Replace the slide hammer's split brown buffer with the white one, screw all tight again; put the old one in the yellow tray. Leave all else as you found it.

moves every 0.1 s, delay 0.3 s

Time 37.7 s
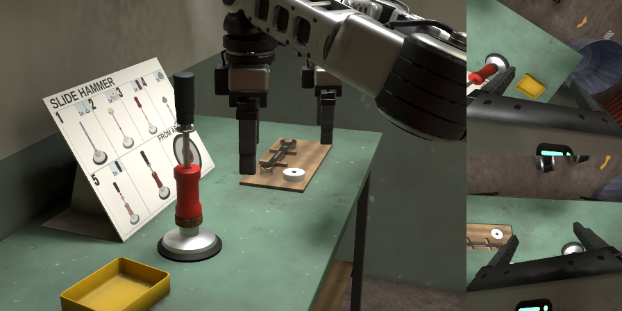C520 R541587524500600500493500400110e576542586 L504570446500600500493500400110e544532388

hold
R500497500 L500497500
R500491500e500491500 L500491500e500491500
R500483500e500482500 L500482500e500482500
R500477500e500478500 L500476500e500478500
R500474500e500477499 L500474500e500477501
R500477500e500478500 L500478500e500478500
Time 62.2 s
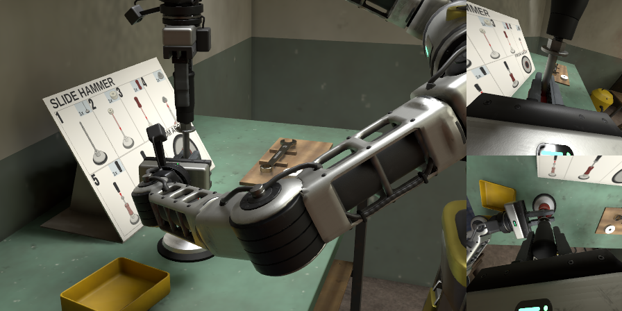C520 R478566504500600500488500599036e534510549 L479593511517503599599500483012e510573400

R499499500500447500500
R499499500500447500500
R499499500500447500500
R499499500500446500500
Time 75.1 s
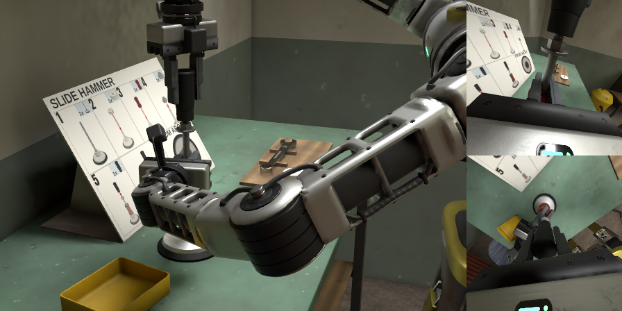C520 R478565504500600500570500571036e536506547 L479593511517503599599500483012e510573400

R498499500501447500500
R498499500500447500500
R498499500500446500500
R498499500500446500500
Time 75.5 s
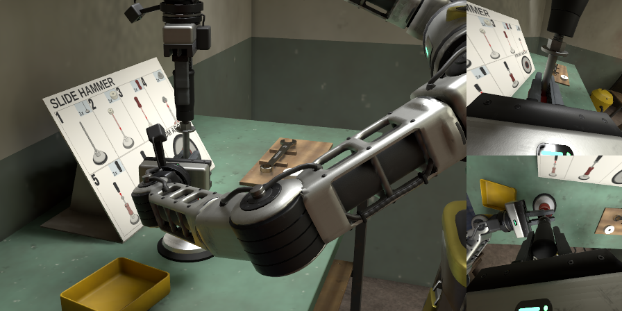C520 R478565504500600500487500599036e534511549 L479593511517503599599500483012e510573400

R498499500500447500500e499502500
R498499500500447501500
R498499499500447501500
R498499499500447501500
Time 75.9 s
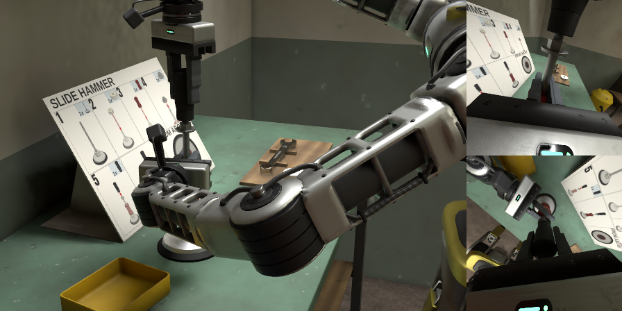C520 R478565504500600500425500566036e533513550 L479593511517503599599500483012e510573400

R499499499500446501500
R499499499500446501500
R499499499500447501500
R499499499500447501500
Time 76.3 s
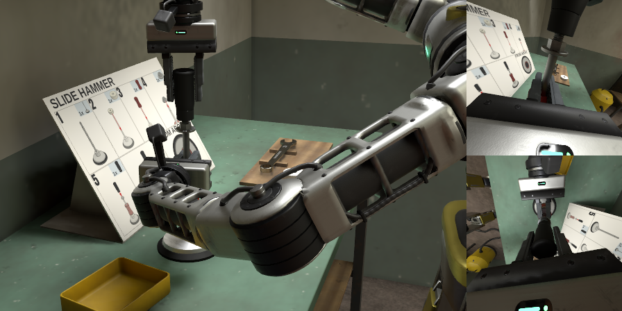C520 R478565504500600500402500480036e532516551 L479593511517503599599500483012e510573400

R499499499500446501500
R499499499499446500500
R500499499499446500500
R500499499499447500500e501499501
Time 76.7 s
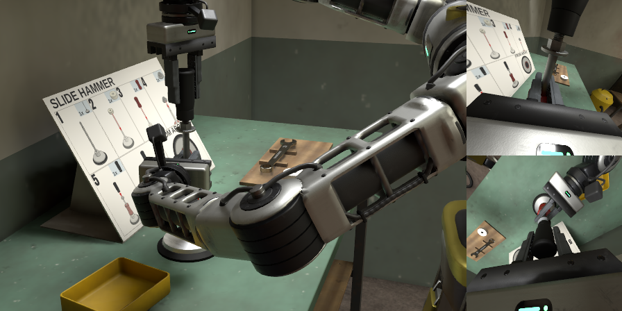C520 R478565504500600500438501421036e532518551 L479593511517503599599500483012e510573400

R500499500499447500500
R500499500499450500500
R499500500500469500500
R499501500
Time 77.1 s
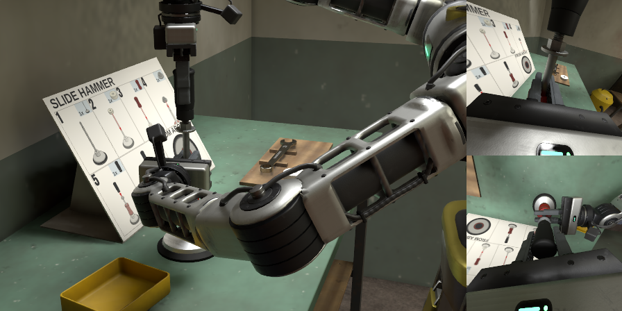C520 R478565504500600500525500403036e531520551 L479593511517503599599500483012e510573400

hold
R499501500500500499500
hold
hold
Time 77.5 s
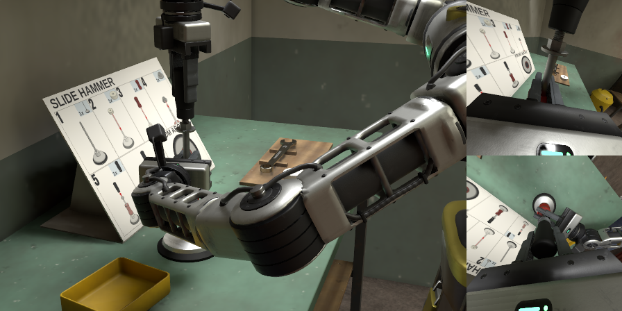C520 R478565504499600500551501414036e531520552 L479593511517503599599500483012e510573400

R499497500
R499490501
R499475501
R499463501
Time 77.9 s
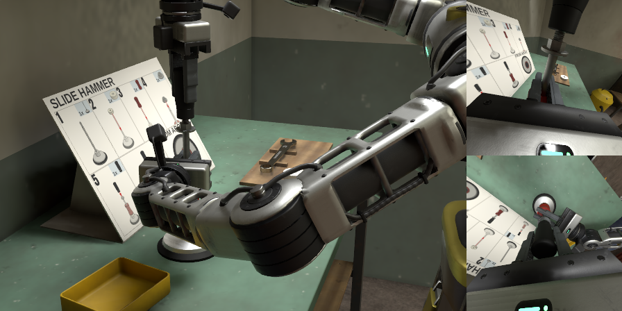C520 R478564504500600500551500414036e531520551 L479593511517503599599500483012e510573400

R499462500
R499470500
R498484501
hold
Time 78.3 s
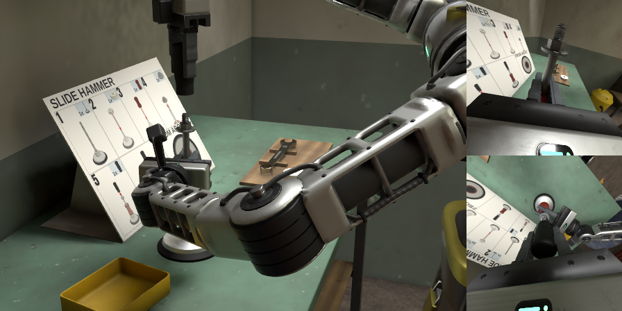C520 R478552504500600500551500414036e532516549 L479593511517503599599500483012e510573400

hold
R499501501
hold
hold
hold
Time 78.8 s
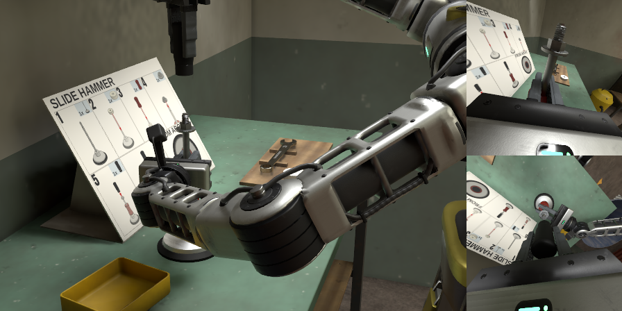C520 R478546504500600500551500414036e533512546 L479593511517503599599500483012e510573400

R499501506500504500500
R501503513500510500500
R503505522500519500500
R504507531499527500500
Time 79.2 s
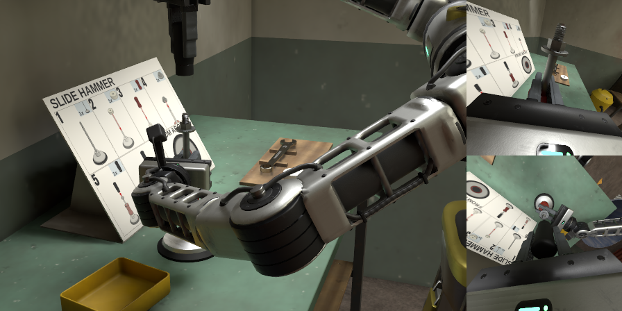C520 R478546504500600500550500413036e533512546 L479593511517502599599500483012e510573400

R506513539499535500500
R507520544500540499500
R507528543500541499500
R507535540500541500500e516512534
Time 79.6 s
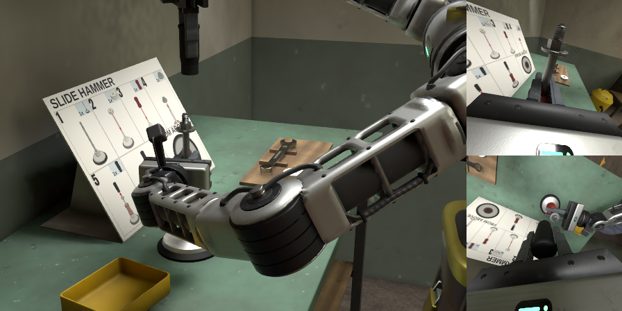C520 R480548515499600500518500402036e535513555 L479593511517503599599500483012e510573400

R506542536500540500500e517514531
R505547533500538499500
R505549533500537499500
R505549532500538500500
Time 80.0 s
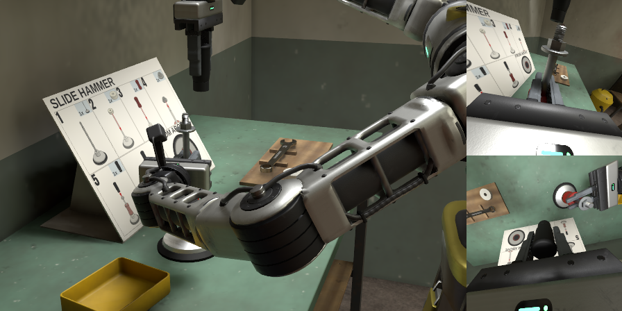C520 R484562533499600500457500410036e542517572 L479593511517503599599500483012e510573400

R505550532500538500500
R504550532500537500500
R504549530500535500500
R504549527500532500500e511518511
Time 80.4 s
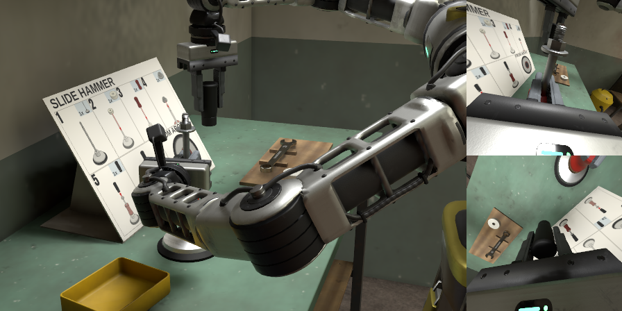C520 R487586549500600500411500455036e550529584 L479593511517503599599500483012e510573400

R504549523500527500500e507517507
R502547518500520500500e504518504
R501542511500512500500e500517500
R500535506500506500500
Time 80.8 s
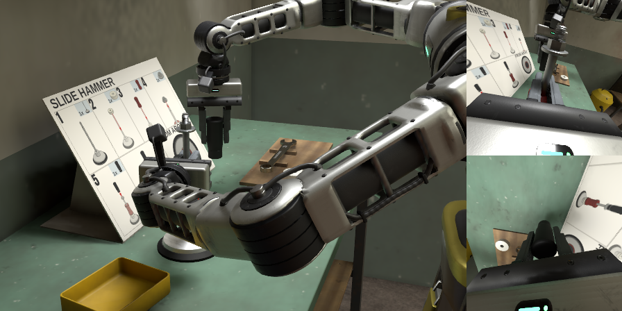C520 R490608561500600500400500502036e554537589 L479593511517503599599500483012e510573400

R499527502500503500500
R499520500
R499511500
R499505500
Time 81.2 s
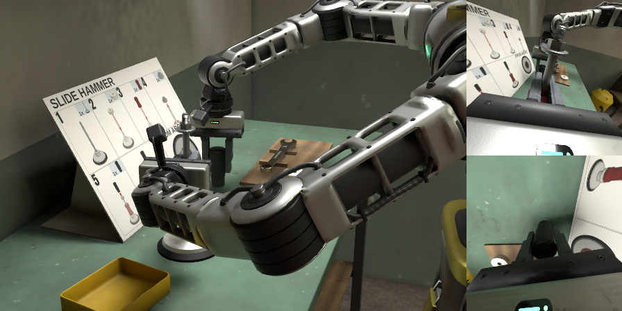C520 R490624565500600500401500515036e553544588 L479593511517503599599500483012e510573400

hold
R499502500
hold
hold
R499502500500500500520
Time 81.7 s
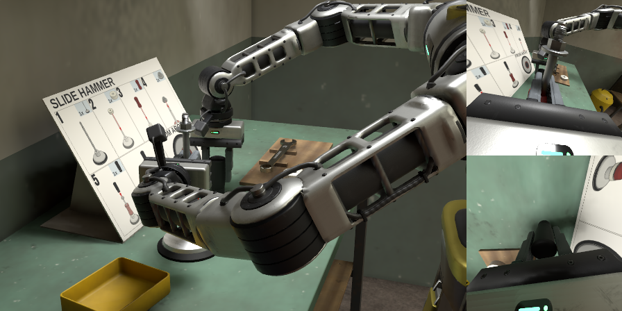C520 R490627564500600500401500515036e553546588 L479593511517503599599500483012e510573400

hold
hold
hold
hold
R499499501
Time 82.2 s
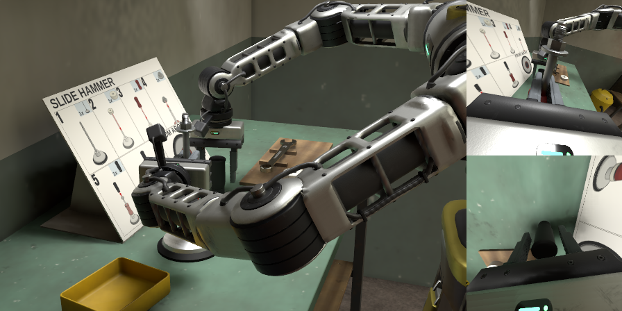C520 R490627564500600500401500515056e552546588 L479593511517503599599500483012e510573400

R499493501
R499483500
R500473501500501500500
R501464503500504500500
R504464507500512500500
